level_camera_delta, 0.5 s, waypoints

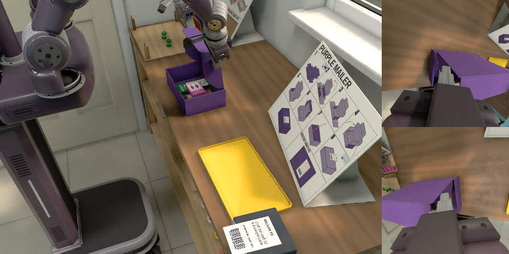R 47 606 1026, 3 92 39, 34 35 -87, 0. L -32 606 1251, 26 92 -30, 29 -37 -89, 0. Base. Camera 793, -4 65 76, 100 7 0

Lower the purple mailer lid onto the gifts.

R437541482501500502500 L440541474499501501500 B500500500
